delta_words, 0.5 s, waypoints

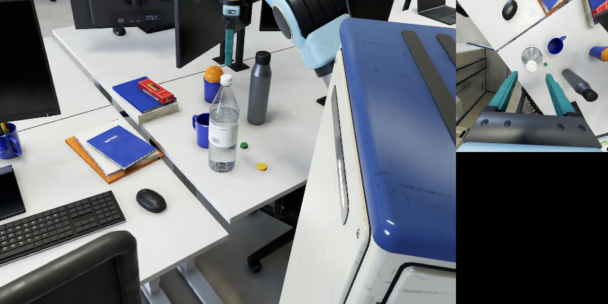R 23 446 985, -1 100 0, 0 0 100, 60. Camera 824, 3 62 79, 100 -5 0

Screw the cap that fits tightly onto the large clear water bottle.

R up 29 near 1 tipaway 0
